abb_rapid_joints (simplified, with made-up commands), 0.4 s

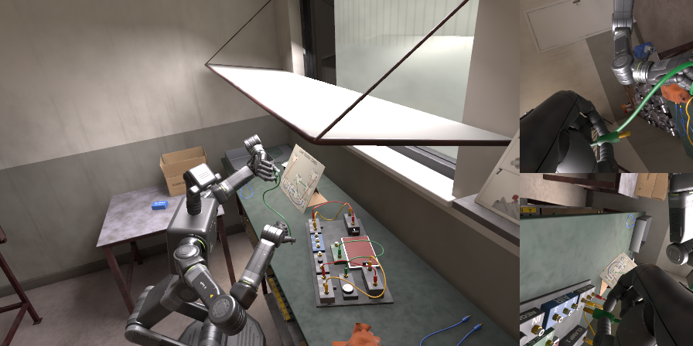R joints 96 58 -65 119 114 -55 -91, 470 -92 186, 70 43 -57, -60 79 -14, 2, tips 18 33 108, 19 55 109, 6 45 63, -10 43 56, -22 42 51. L joints 118 32 -50 104 101 -63 -56, 440 -15 436, 80 -45 -41, 49 87 0, 0, tips 17 -35 105, 19 -56 107, 7 -45 62, -10 -42 56, -22 -42 51. Torso joints 175. Base. Camera 479 -1202 1025, -8 90 -42, 99 3 -13
T_ROB_R: MoveAbsJ [95.8,57.9,-64.7,118.7,114.0,-54.6,-91.1], v10, fine, tool0;
T_ROB_R: g_MoveTo 1.6;
T_ROB_R: Set_thumb [17.9,33.3,107.9];
T_ROB_R: Set_index [18.6,55.4,108.7];
T_ROB_R: Set_middle [6.0,44.5,63.0];
T_ROB_R: Set_ring [-10.3,42.6,55.6];
T_ROB_R: Set_little [-21.9,41.7,50.6];
T_ROB_L: MoveAbsJ [118.4,32.2,-50.4,104.3,101.3,-62.7,-56.0], v10, fine, tool0;
T_ROB_L: g_MoveTo 0.2;
T_ROB_L: Set_thumb [17.0,-35.3,105.3];
T_ROB_L: Set_index [18.9,-55.9,107.1];
T_ROB_L: Set_middle [6.6,-45.2,62.3];
T_ROB_L: Set_ring [-10.5,-42.1,56.1];
T_ROB_L: Set_little [-22.2,-41.8,50.7];
Set_torso [174.5];
Set_base [0.0,0.0,0.0];

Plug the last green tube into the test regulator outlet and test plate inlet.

T_ROB_R: MoveAbsJ [103.7,54.3,-72.1,119.0,93.1,-55.8,-62.3], v100, fine, tool0;
T_ROB_R: g_MoveTo 0.0;
T_ROB_R: Set_thumb [20.9,57.5,91.5];
T_ROB_R: Set_index [23.8,33.8,92.4];
T_ROB_R: Set_ring [-10.4,43.0,55.2];
T_ROB_R: Set_little [-21.2,40.9,51.2];
T_ROB_L: MoveAbsJ [107.3,36.1,-55.8,105.8,93.3,-55.5,-57.8], v300, fine, tool0;
T_ROB_L: Set_thumb [20.3,-55.7,92.7];
T_ROB_L: Set_index [22.9,-36.7,94.3];
T_ROB_L: Set_middle [6.6,-44.3,62.8];
T_ROB_L: Set_ring [-10.7,-42.3,56.0];
T_ROB_L: Set_little [-21.7,-41.8,50.9];
Set_base [-0.1,0.1,0.0];
